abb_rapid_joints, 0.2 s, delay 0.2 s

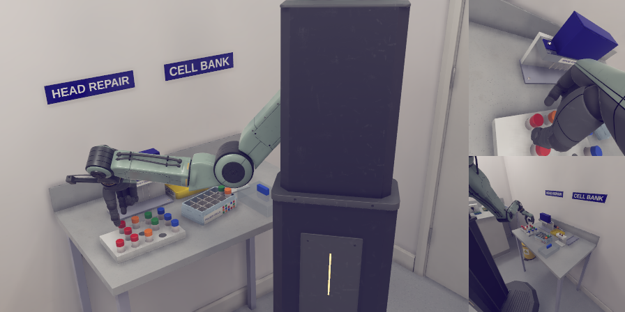R joints -101 35 64 -38 -99 87, 82 631 84, 0 -1 -100, 99 15 0, 28, tips 19 24 149, 20 88 150, 8 53 89, -14 49 80. Torso joints 697. Base. Camera -1081 -27 821, 89 23 -40, 23 -97 -4
MoveAbsJ [-101.2,34.7,63.9,-37.6,-98.7,86.7], vmax, fine, tool0;
g_MoveTo 27.5;
Set_thumb [19.5,23.7,148.6];
Set_index [19.8,88.2,150.2];
Set_middle [8.2,52.6,89.1];
Set_ring [-13.5,48.7,80.0];
Set_torso [697.4];
Set_base [0.0,0.0,0.0];

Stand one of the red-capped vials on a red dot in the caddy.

MoveAbsJ [-101.2,34.5,63.7,-37.4,-98.1,87.1], vmax, fine, tool0;
g_MoveTo 27.6;
Set_thumb [19.6,23.7,148.6];
Set_index [19.8,88.0,150.2];
Set_middle [8.2,52.8,88.7];
Set_ring [-13.6,48.7,79.3];
Set_base [0.3,0.0,0.0];
